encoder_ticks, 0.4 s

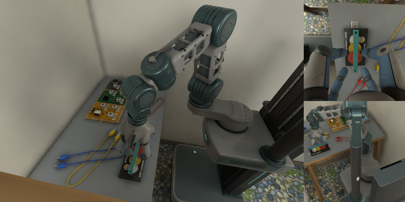R joints 9 -58 11 110 3 56 91, 469 244 112, 6 2 -100, 71 -70 3, 56, tips 0 -38 157, 37 0 157, 0 37 157, -38 0 158. Torso joints 529. Base. Camera 380 510 596, 10 -74 -67, -99 -17 3
2145,1387,2174,3302,2084,2682,3087,56,0,-38,157,37,0,157,0,37,157,-38,0,158,529,0,0,2048

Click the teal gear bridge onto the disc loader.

2148,1195,1950,3536,2264,2535,3141,59,0,-39,157,39,0,157,0,39,157,-39,0,158,529,0,0,2048
